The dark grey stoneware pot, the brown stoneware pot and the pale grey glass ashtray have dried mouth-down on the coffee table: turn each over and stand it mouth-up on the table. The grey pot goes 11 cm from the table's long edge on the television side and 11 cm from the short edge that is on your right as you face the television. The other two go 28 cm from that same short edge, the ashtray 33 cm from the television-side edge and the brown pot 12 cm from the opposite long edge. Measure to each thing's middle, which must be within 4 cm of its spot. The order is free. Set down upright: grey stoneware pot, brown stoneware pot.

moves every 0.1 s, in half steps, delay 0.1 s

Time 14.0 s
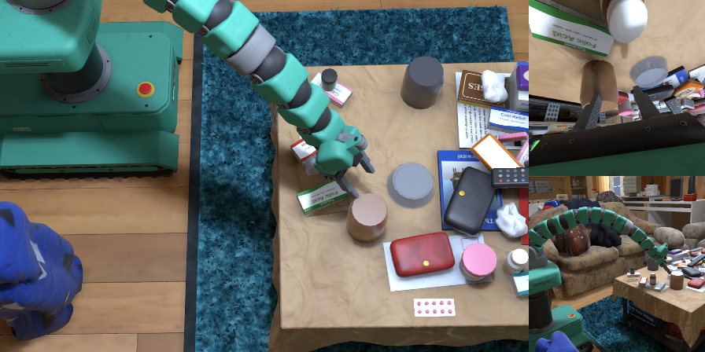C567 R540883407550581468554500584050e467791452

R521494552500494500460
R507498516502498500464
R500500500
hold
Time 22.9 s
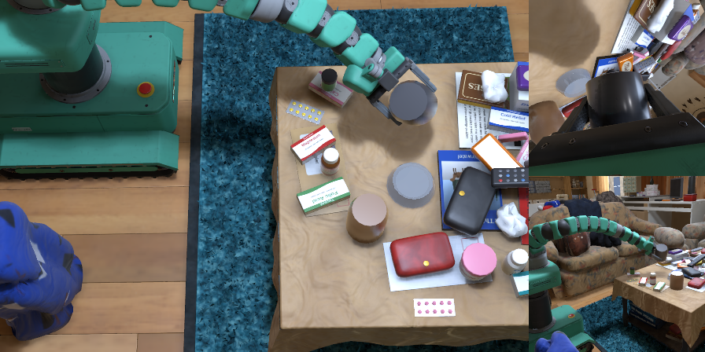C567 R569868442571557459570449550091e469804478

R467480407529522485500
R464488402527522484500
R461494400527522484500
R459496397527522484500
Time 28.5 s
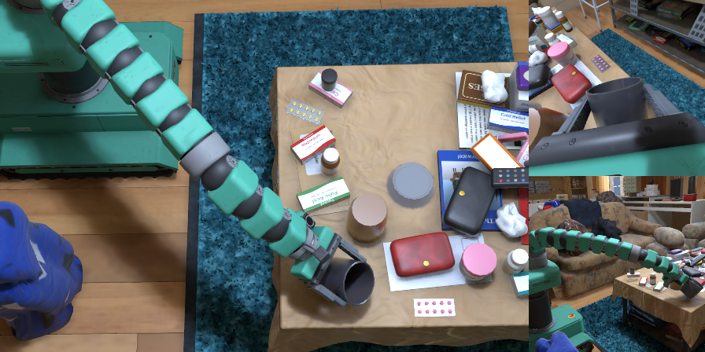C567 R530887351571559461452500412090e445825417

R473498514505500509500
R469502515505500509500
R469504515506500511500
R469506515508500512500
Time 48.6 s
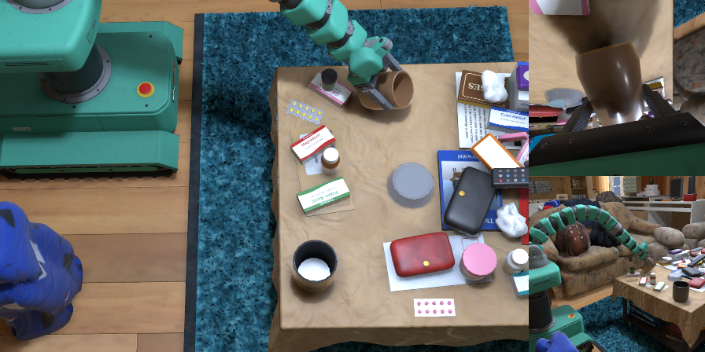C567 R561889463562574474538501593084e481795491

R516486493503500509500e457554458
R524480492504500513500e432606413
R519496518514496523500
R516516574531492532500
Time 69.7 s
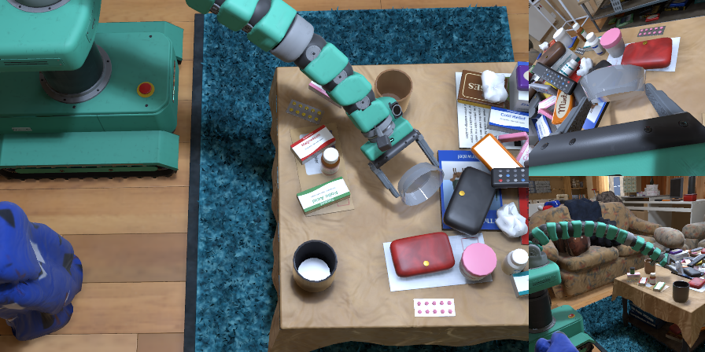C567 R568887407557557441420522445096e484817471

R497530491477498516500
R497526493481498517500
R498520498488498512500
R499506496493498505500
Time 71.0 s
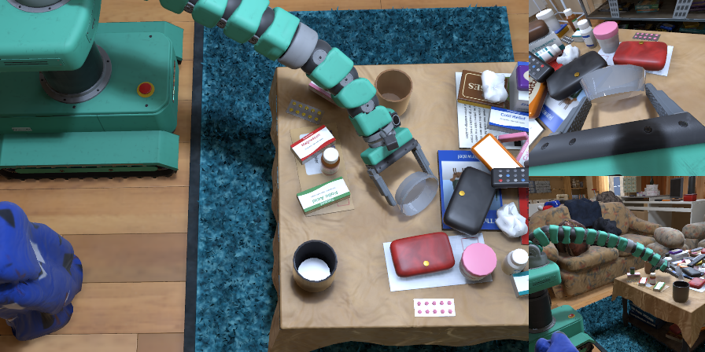C567 R567896405550555433419500441096e486832474

R495502503
R492504511502500502500
R487506514506500503500
R486506520506500503508
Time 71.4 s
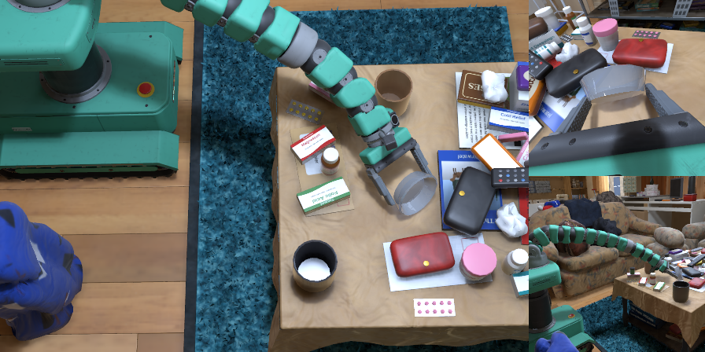C567 R567897406549555433419500441096e486832475

R484510522507500505500
R484512522507500507500
R481510515509500508500
R485512516511500508500
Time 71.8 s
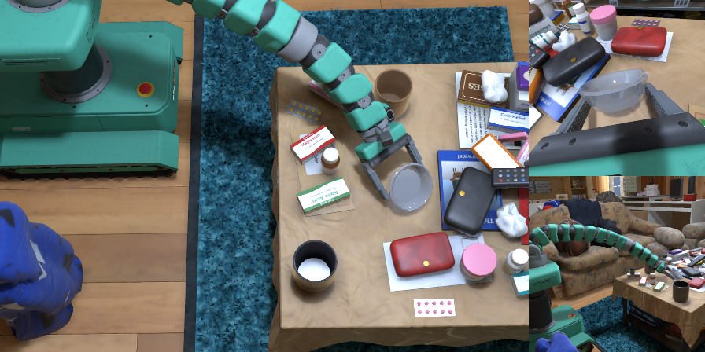C567 R564900410548559435420500441095e486828476

R487512514513500508500
R490510510511500508500
R495506507507500505500
R497500504504500503500
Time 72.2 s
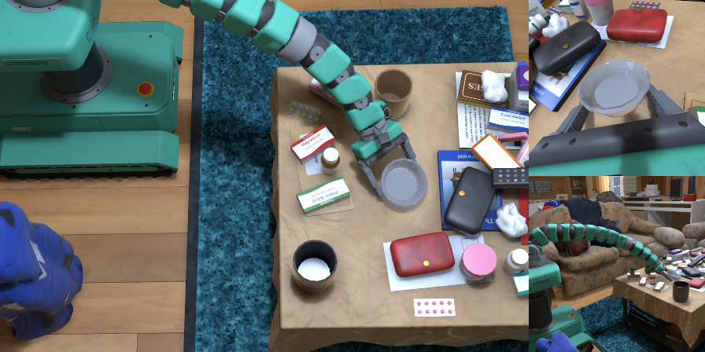C567 R561904414544568441420500440095e486826474

R498498502
hold
hold
hold
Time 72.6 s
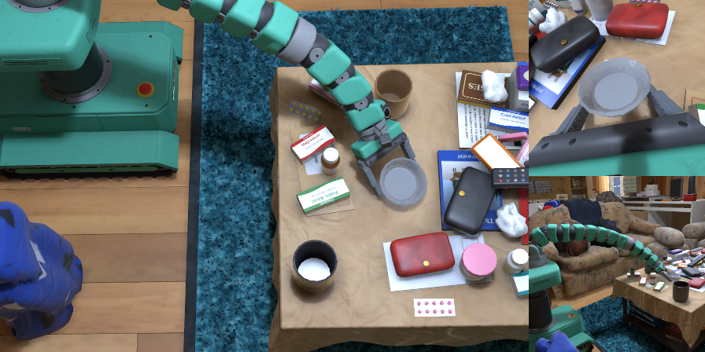C567 R561904414543569442420500440095e485826473

R500496500500500500510
R500496500500500500505
hold
hold
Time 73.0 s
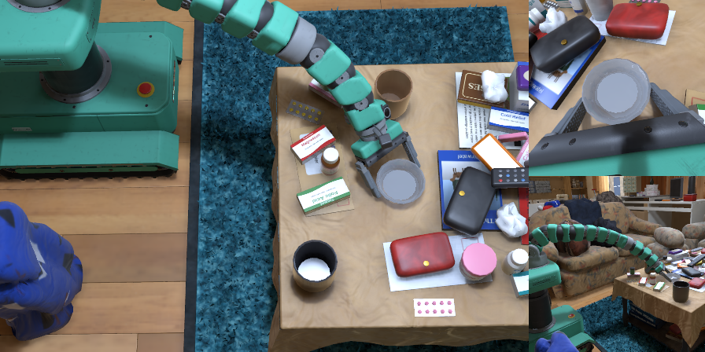C567 R561904414543569442420500440105e485826473

R498496500500500500490
R498496500500500500490
R498496500500500500507
hold
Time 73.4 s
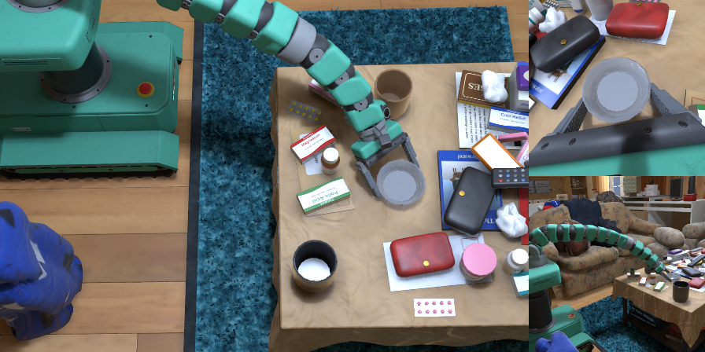C567 R561904414543570442420500440103e485826473

hold
hold
hold
R497496504
R492494509
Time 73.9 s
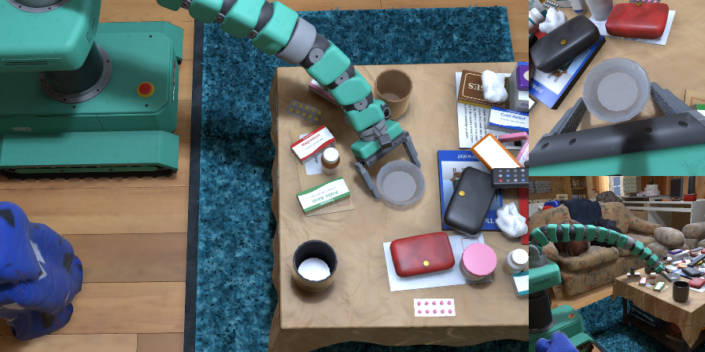C567 R561904414543569442420500440110e485826473

R487486516502500502500
R484476522504500503500
R481460525506500503500
R482448523507502505500
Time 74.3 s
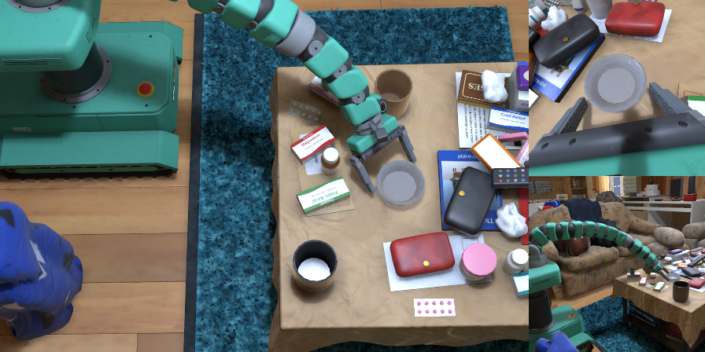C567 R558902418542571443420500440110e485820475

R484432520507502505500
R487420514507500505500
R483412513509498508500
R477410514512496510500
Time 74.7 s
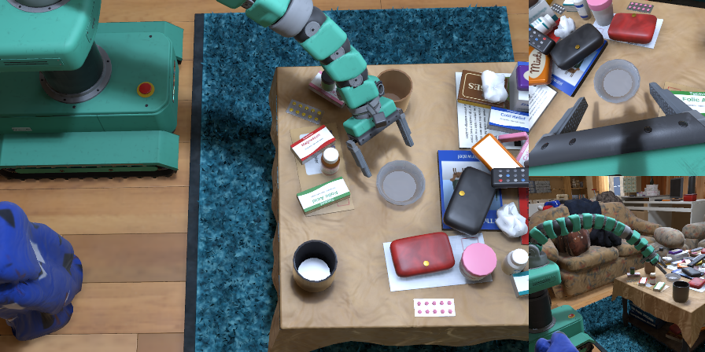C567 R555890421540574446420500440110e484805476

R462414522518494515500
R453418526523492520500
R452426530525492521500
R457436527523492518500
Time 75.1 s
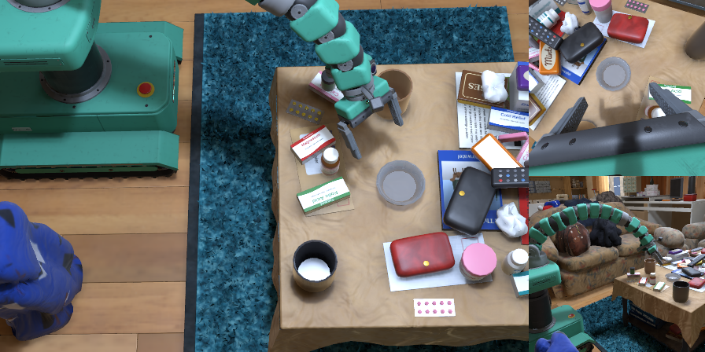C567 R547871426534584458423500436110e479785475

R466454522518494515500
R479468515512496512500
R491482507
hold
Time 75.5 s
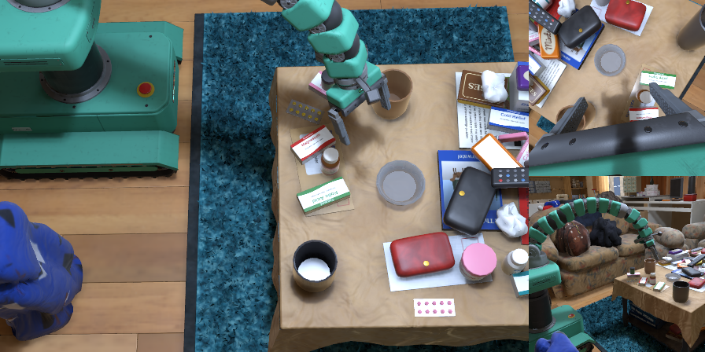C567 R541863430528591469426500433110e474774474

hold
hold
hold
hold
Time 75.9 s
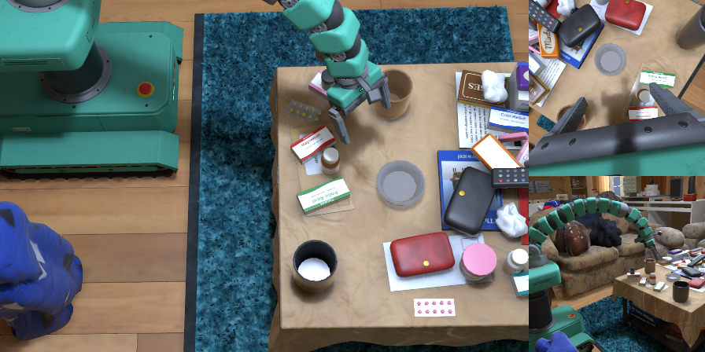C567 R541863430527591469426500433110e475773474

hold
hold
hold
hold
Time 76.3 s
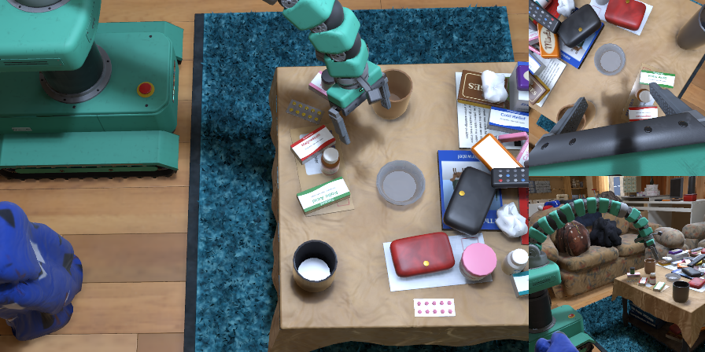C567 R541862430527591469426500433110e475773474

hold
hold
hold
hold
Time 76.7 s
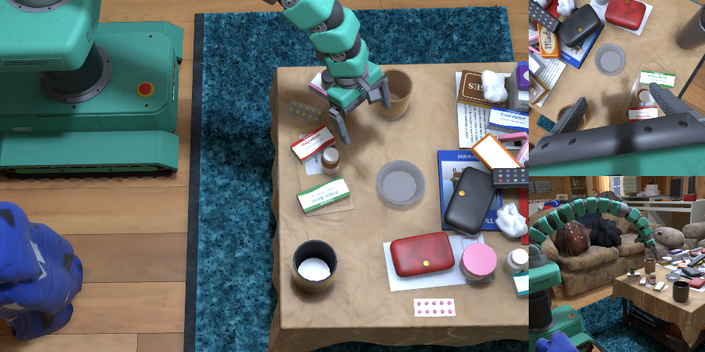C567 R541862430527591469426500433110e475773474

done
